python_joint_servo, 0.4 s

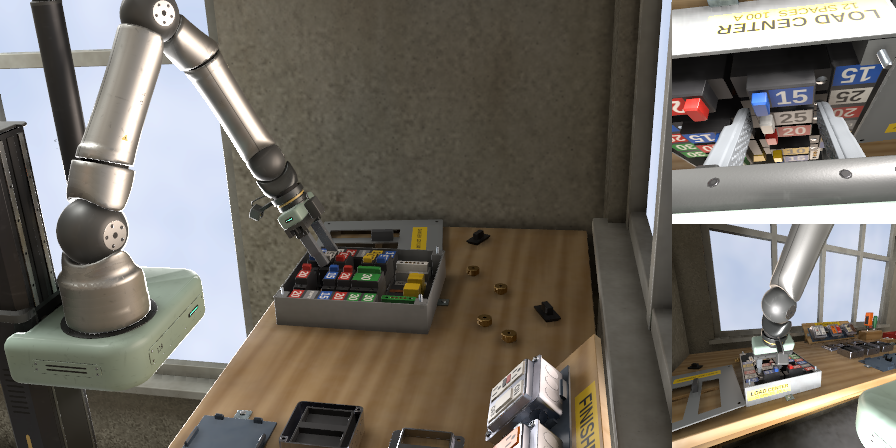R joints -72 25 -15 130 -63 22 118, 346 328 79, 50 -1 -87, 1 100 0, 57. Torso joints 550. Camera 779 -1079 703, -26 90 -36, 97 25 -7
arm.servo_j([-1.260, 0.438, -0.255, 2.264, -1.093, 0.383, 2.067])
arm.gripper.move(0.057)
torso.move(0.550)

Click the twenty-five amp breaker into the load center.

arm.servo_j([-0.741, 0.455, 0.145, 2.094, -0.325, 0.543, 1.153])
